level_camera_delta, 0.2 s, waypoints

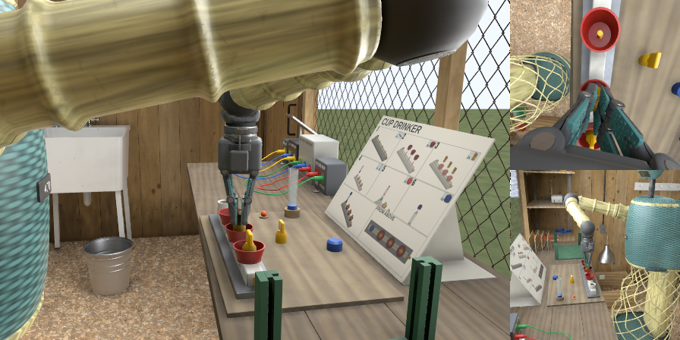R -26 271 846, 0 100 0, 100 0 -1, 7. Base. Camera 374, 0 21 98, 100 -1 0

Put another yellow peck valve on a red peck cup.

R501501500499550500493 B500500500
